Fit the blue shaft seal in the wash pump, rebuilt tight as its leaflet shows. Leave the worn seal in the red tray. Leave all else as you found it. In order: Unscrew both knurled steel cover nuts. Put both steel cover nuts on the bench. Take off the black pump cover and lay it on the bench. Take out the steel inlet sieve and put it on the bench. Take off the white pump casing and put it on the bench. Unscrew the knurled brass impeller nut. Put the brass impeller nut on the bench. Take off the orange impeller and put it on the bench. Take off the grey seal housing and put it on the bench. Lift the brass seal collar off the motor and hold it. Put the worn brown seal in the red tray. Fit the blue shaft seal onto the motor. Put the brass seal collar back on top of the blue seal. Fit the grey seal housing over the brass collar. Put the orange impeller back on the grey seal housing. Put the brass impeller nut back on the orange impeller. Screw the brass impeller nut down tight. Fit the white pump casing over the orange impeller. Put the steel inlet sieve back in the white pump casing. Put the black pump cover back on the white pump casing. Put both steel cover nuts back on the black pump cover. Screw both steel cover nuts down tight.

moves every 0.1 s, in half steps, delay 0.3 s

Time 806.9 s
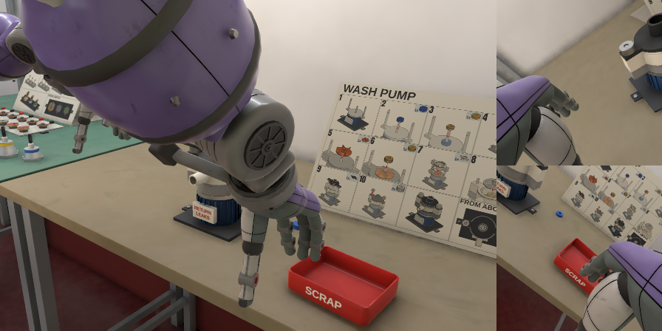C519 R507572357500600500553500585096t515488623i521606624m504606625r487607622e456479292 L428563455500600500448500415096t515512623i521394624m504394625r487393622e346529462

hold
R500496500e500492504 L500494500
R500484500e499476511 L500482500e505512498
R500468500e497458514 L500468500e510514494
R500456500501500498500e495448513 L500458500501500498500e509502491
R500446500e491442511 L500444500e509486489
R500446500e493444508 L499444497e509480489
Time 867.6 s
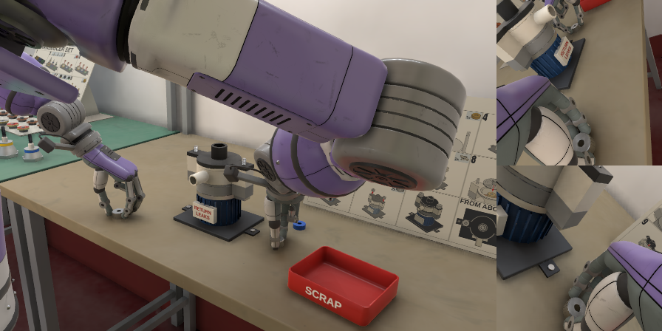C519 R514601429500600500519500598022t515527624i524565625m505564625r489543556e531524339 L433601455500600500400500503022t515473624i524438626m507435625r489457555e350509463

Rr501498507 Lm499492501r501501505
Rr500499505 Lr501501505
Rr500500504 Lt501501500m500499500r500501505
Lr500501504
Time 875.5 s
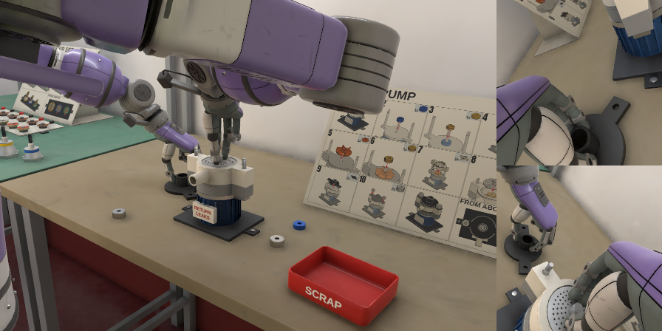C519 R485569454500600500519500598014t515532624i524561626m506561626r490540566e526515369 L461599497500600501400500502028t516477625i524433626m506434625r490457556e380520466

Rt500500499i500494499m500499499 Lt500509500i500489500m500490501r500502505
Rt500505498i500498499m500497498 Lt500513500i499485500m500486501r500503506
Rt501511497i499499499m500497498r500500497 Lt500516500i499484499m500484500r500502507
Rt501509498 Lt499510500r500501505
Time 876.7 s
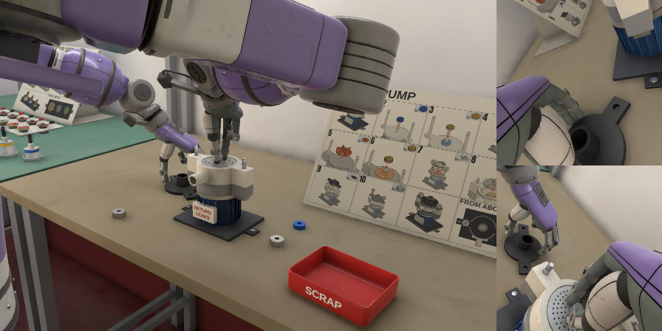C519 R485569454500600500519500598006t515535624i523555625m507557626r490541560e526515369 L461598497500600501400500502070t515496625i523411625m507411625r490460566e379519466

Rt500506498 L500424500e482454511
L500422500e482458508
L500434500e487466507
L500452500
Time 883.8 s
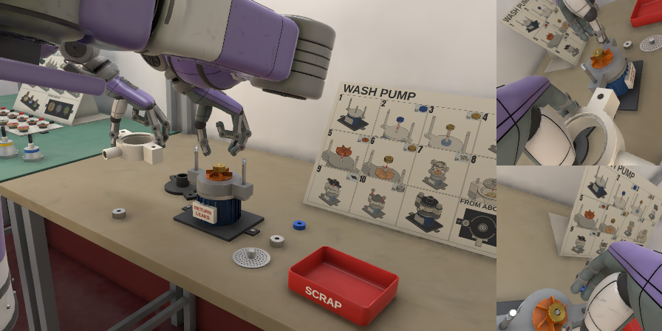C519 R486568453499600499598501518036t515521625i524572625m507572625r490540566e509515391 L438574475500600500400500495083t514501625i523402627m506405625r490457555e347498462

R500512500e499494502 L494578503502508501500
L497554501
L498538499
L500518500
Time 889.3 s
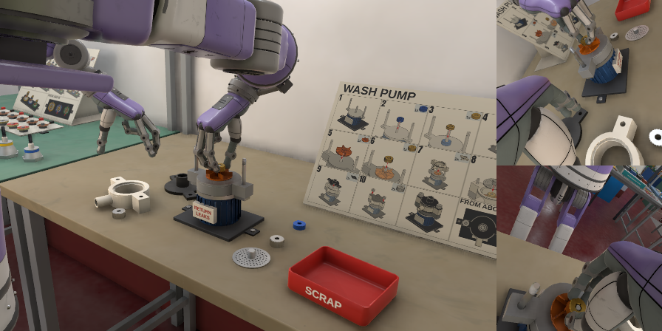C519 R486574453500600500417500445015t515532624i524561625m506563625r490542556e498510401 L434575476500600500400500502096t515510623i523396625m506396625r490460566e344498461

R497500501499542502500t499499499i500502500m500502500
R500502500502574501500t499500499i500503500m500503500
R501500498503600499500t499496499i500505500m500504500r500499503e599504409
R501498498500610500500i500505500m500503500r500499505
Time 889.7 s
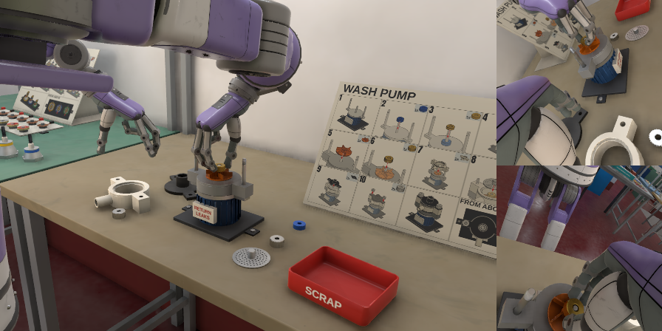C519 R485573454500600500408500460021t516528625i524563625m506565625r490542556e503511397 L434575477500600500400500502096t515510623i523396625m506396625r490459566e344498461

R501498498501610503500r500499505e576486409
R500502500502606501500t500499500i499501500r500499506e563468425
R500498500502598501500e542432453
R500498500503578502500r500500503e521412482
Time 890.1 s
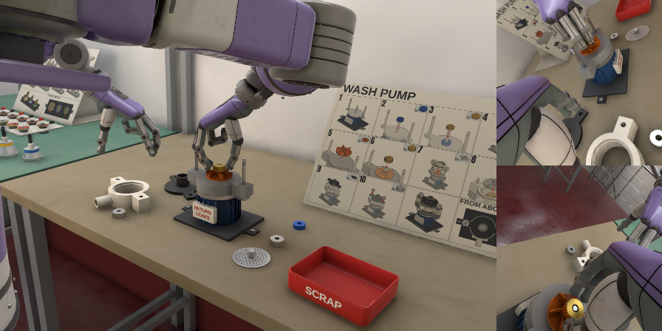C519 R486574454501600499406501534029t515524624i524568625m506569625r490541561e521510379 L434575476500600500400500502096t515510623i523396625m506396625r490460566e344498461

R502498501503558502500
R501502498499550502500r500500501e494432510
R501498498500548500500e491446511
R499498497500550500500
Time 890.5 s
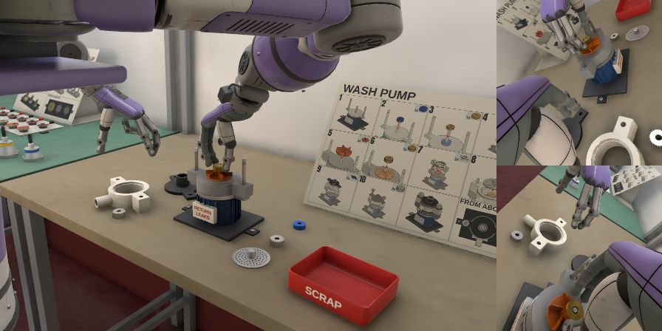C519 R486574454501600500441500581029t515524624i523568625m506569625r490540565e527495373 L434575476500600500400500502096t515510623i523396625m506396625r490460566e344498461

R497502498499554502500
R501498503500558500500
R503500504500560500500
R501500503500576500500e493536512
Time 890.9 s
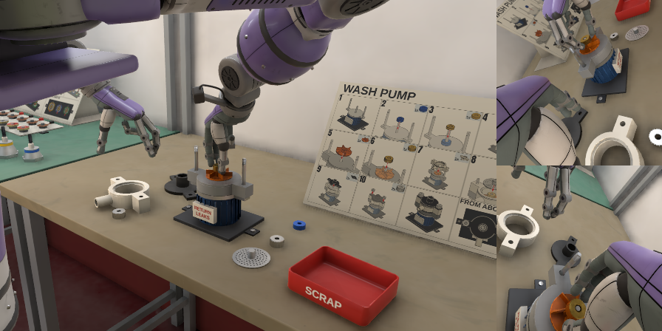C519 R485574453500600499474501596029t515524624i523568625m506569625r490540566e526489374 L434575476500600500400500502096t515510623i523396625m506396625r490460566e344498461

R500500500501596498500
R499498502501608498500e465532551
R499500502501612498500
R499500502501612498500e440528570
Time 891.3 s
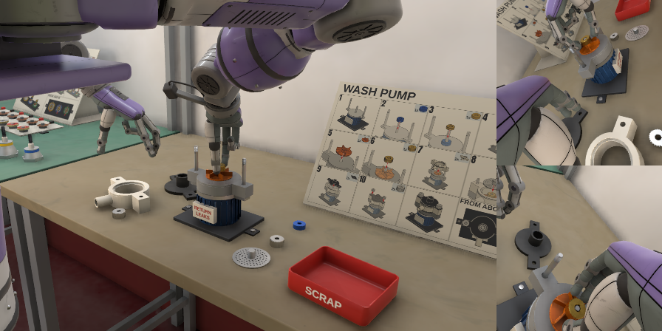C519 R486574454500600499529501596029t515524624i523568625m506569625r490540566e525498376 L434575476500600500400500502096t515510623i523396625m506396625r490460566e344498461

R498502499498610499500
R498500499498596499500
R498502499498574499500e453522540
R498502499498546499500
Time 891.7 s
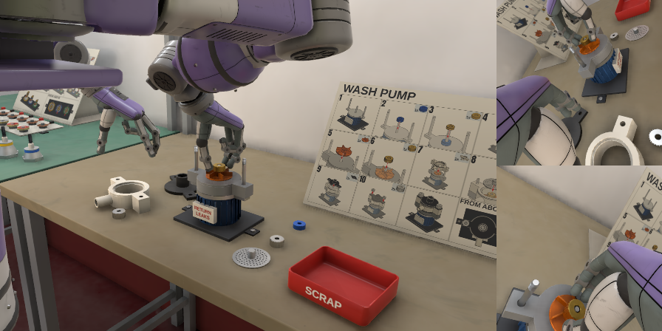C519 R486573454499600501589500545029t515524624i523568625m506569625r490540566e513504390 L434575477500600500400500502096t515510623i523396625m506396625r490460566e344498461

hold
hold
Ri500501500m500499500
Rt500504500i500497500m500496500
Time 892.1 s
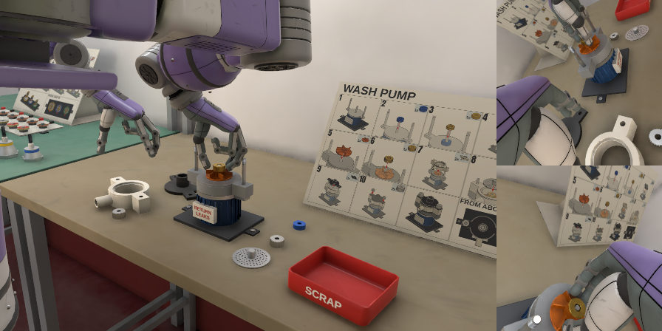C519 R485573454500600500599500510029t515524624i523568625m506569625r490540566e507508395 L434575477500600500400500502096t515510623i523396625m506396625r490460566e344498461

R500500500500498500500m500496500
R500500500500496500500m500496500
R500500500500494500500t500503500i500497500m500495500
R500500500500490500500i500497500m500501500
R500500500500478500500t500503501i500497501m500501500
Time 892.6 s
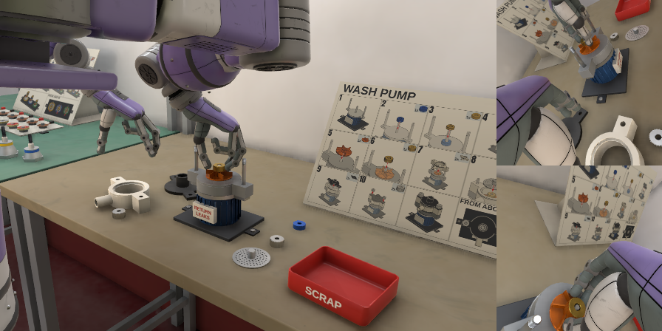C519 R485574454500600500599500511023t515527624i523566625m506565625r490540566e507507395 L434575477500600500400500502096t515510623i523396625m506396625r490460566e344498461

R500500500500464500500t500503501i500501501
R500500500500434500500t500501500e542476466
R500500500500406500500t500504499i500497499m500496499
R501500498500392500500t500509497i499494498m500494498r500500497e561466436
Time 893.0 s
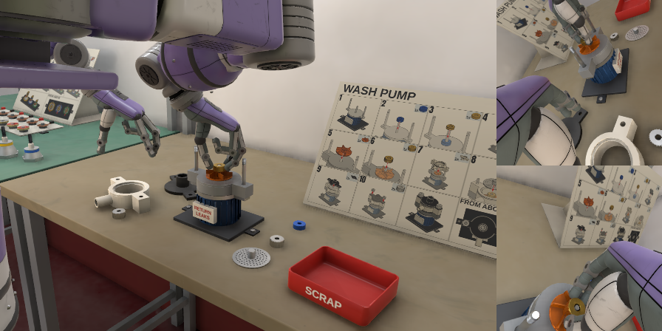C519 R485573454500600500597500523020t515530625i524564626m506565625r490540566e510506393 L434575477500600500400500502096t515510623i523396625m506396625r490459566e344498461

R503500499499390502500t500513495i499492497m500493497
R503498499499390502500i499494498r500500497e550468434
R503498499502392501500t499514496m500493498r500500497
R503498499502406501500e522462464
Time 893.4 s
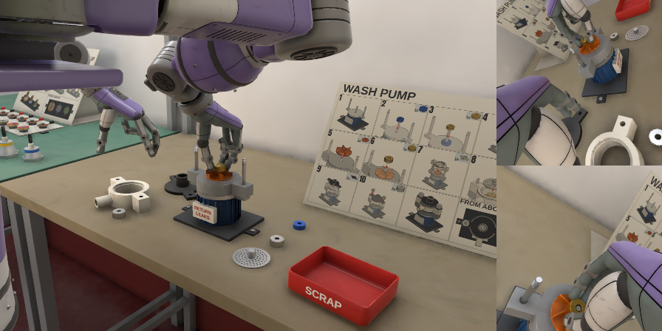C519 R485574454501600499562500579016t517532624i523562625m506564625r490540564e521500381 L434575477500600500400500502096t515510623i523396625m506396625r490460566e344498461

R502498501501418503500t499513496r500500497
R500500500499428502500r500501497e489434512
R501498503502440501500
R504498505502452501500e491480511
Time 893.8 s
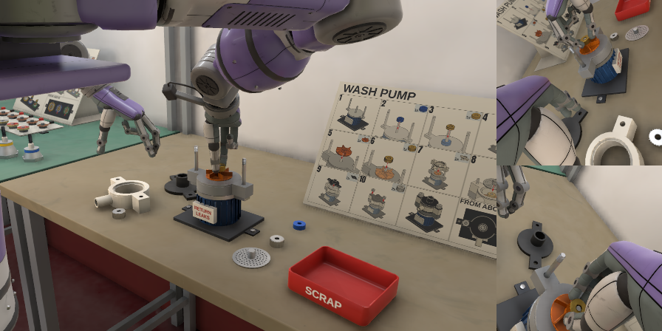C519 R485574453501600499493501600015t517532624i523561625m507563625r490540561e526492374 L434575476500600500400500502096t515510623i523396625m506396625r490460566e344498461

R504498505502458501500r500501498
R503498504500460500500e518564480
R503498504500458500500
R502498505500446500500t497514496i500496499m499495498r500501499e503588490
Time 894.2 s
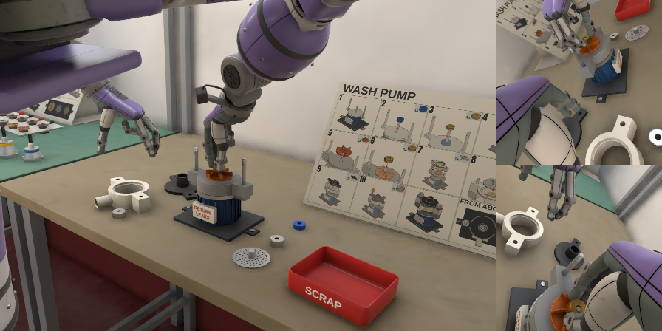C519 R485574453500600500453500588015t517531624i523561625m507562625r490541558e525487376 L434575476500600500400500502096t515510623i523396625m506396625r490460566e344498461

R502498505500426500500e484598507
R503498504499412502500
R503498504499398502500
R500500504499392502500
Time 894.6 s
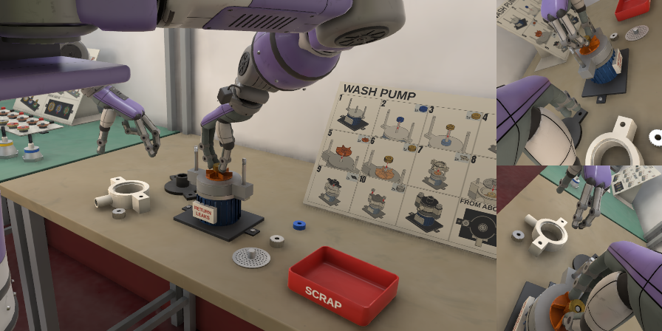C519 R485574453501600500425501566015t518531624i524560625m506562625r490542556e526505374 L434575476500600501400500502096t515510623i523396625m506396625r490460566e344498461

R499500506500390500500
R497498505500396500500
R495498504500416500500t495513496e411486577
R495498504498440499500
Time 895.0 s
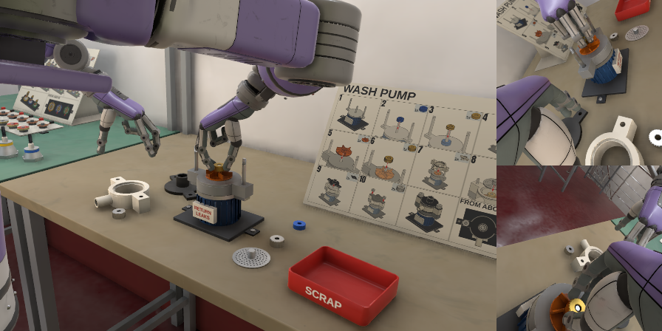C519 R486574453500600500400500497015t518532624i524561625m506562625r490543556e512511389 L434575476500600500400500502096t515510623i523396625m506396625r490460566e344498461

R494498503498468499500
hold
hold
hold
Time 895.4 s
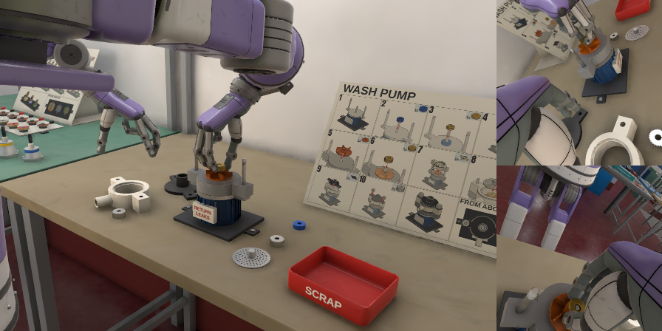C519 R486573454500600500417500445015t518532624i524562625m506563625r490543556e498509401 L434575476499600500400499502096t515510623i523396625m506396625r490460566e344498461

R499500502
hold
R497500501
hold
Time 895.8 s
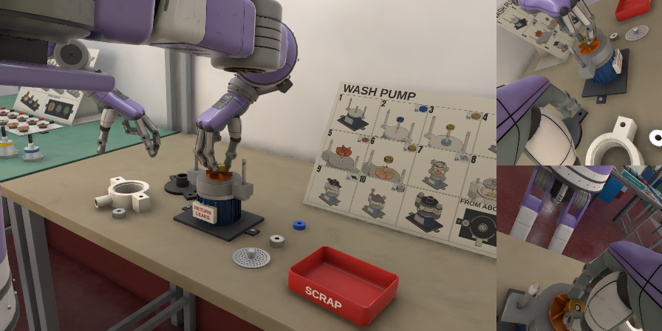C519 R486573454500600500417500444015t518532624i524562625m506563625r490543556e498510401 L434575476500600500400500502096t515510623i523396625m506396625r490460566e344498461

Rt496509497i499496499m500495498
R495498502500504500500t499503499i500499499m500498499
R492498502500510500500t500499500i500501500m500501500
R494498503500520500500t500499500i500502500
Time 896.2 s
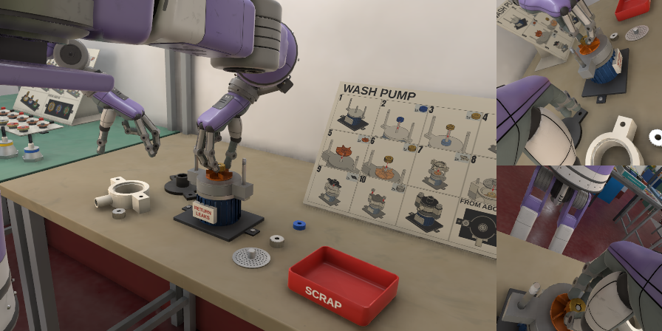C519 R486573453500600500417500444015t517533624i524562625m506563625r490543556e498510401 L434575476500600500400500502096t515510623i523396625m506396625r490460566e344498461

R495500502498534499500t499499500i500502500m500502500
R498500499498564499500t499499500i500502500m500503500
R501500498500594500500t498496499i500504500m500505500r500499502e593502419
R502500497501610503500t498496499i500504500m500503500r500499505
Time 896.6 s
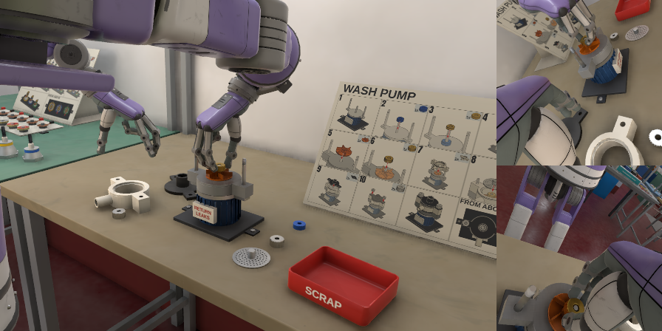C519 R486573454500600501412501453019t518529625i524563625m506564625r490543556e502510398 L434575477500600500400500502096t515510623i523396625m506396625r490459566e344498461

R501498498501610503500t498497500r500499505e581488408
R500498500501602503500i499502500r500499506
R500500500502594501500m501500500r500499505e544456442
R501500498502584501500r500499504
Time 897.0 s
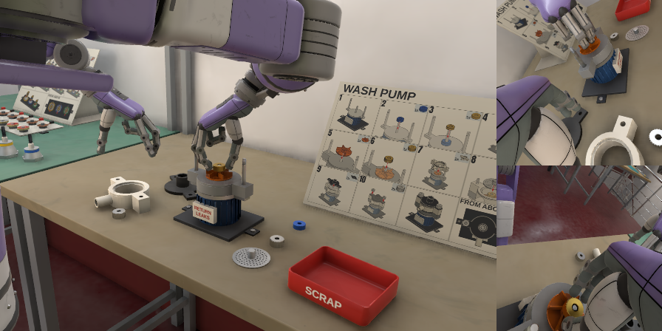C519 R486573454501600500402501519028t516525624i524568625m506569625r490542559e521509380 L434575476500600500400500502096t515510623i523396625m506396625r490459566e344498461

R501498498502568501500
R499502497501558503500e506450497
R500500500500554500500e498440508
R498500499500552500500
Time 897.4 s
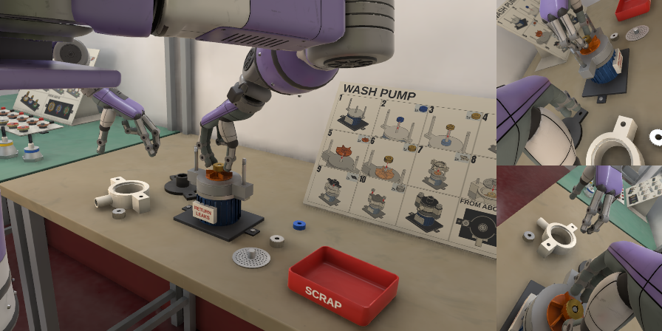C519 R486573454501600500433501575029t515524624i523569625m507569625r490540565e527500372 L434575477500600500400500502096t515510623i523396625m506396625r490460566e344498461

R498498499499558502500
R500500500499560502500
R502500501500564500500
R502500501501578498500e492534514
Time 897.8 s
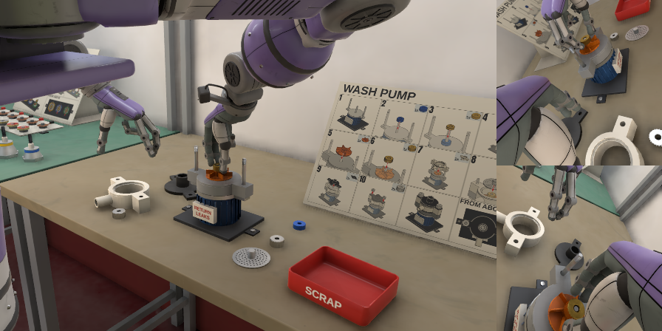C519 R485573454501600500467501594029t515524624i523569625m507569625r490540566e527492373 L434575477500600500400500502096t515510623i523396625m506396625r490460566e344498461

R501500503501598498500
R500498504501608498500e464532553
R499500502500610500500
R500500500500610500500e441528568
